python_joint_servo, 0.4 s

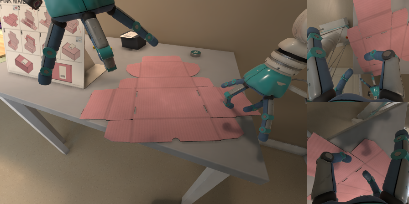R joints 58 58 -79 106 -99 59 143, 406 -217 846, -2 25 -97, -8 97 25, 39, tips 0 -28 113, 95 0 109, 0 25 110, -95 0 109. L joints 79 46 -74 120 -94 78 120, 361 93 994, 1 -15 -99, 86 51 -7, 39, tips 0 28 113, 96 0 109, 0 -25 110, -96 0 109. Torso joints 501. Base. Head 2 44. Camera 159 4 1099, 72 3 -69, 4 -100 0
right.servo_j([1.016, 1.020, -1.379, 1.849, -1.730, 1.030, 2.504])
right.gripper.move(0.039)
right.move_thumb(0.000, -0.028, 0.113)
right.move_index(0.095, 0.000, 0.109)
right.move_middle(0.000, 0.025, 0.110)
right.move_ring(-0.095, 0.000, 0.109)
left.servo_j([1.373, 0.803, -1.284, 2.089, -1.643, 1.368, 2.093])
left.gripper.move(0.039)
left.move_thumb(0.000, 0.028, 0.113)
left.move_index(0.096, 0.000, 0.109)
left.move_middle(0.000, -0.025, 0.110)
left.move_ring(-0.096, 0.000, 0.109)
torso.move(0.501)
base.move(0.000, 0.000, 0.000)
head.move(0.043, 0.760)

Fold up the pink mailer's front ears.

right.gripper.move(0.041)
right.move_thumb(0.000, -0.028, 0.112)
right.move_index(0.097, 0.000, 0.109)
right.move_middle(0.000, 0.025, 0.111)
right.move_ring(-0.097, 0.000, 0.109)
left.servo_j([1.241, 0.845, -1.295, 2.102, -1.758, 1.306, 2.599])
left.gripper.move(0.040)
left.move_thumb(0.000, 0.028, 0.111)
left.move_middle(0.000, -0.025, 0.111)
